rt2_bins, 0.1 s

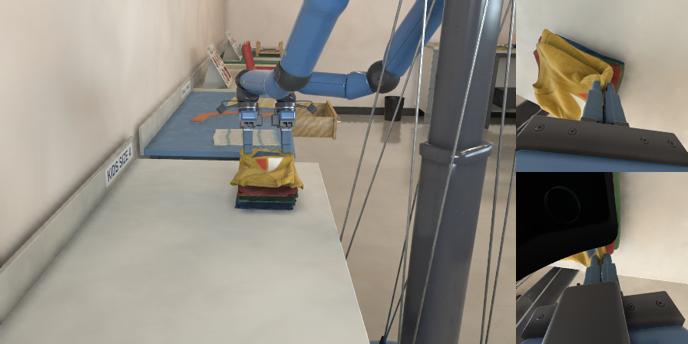R 467 26 130, -26 16 -95, 80 -52 -30, 7. L 534 130 130, -26 16 -95, 80 -52 -30, 7. Base. Camera -807 1113 605, 75 -58 -31, -60 -80 2

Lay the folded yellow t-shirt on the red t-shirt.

0 128 128 128 129 129 128 235 129 128 127 128 129 127 240 128 128 128
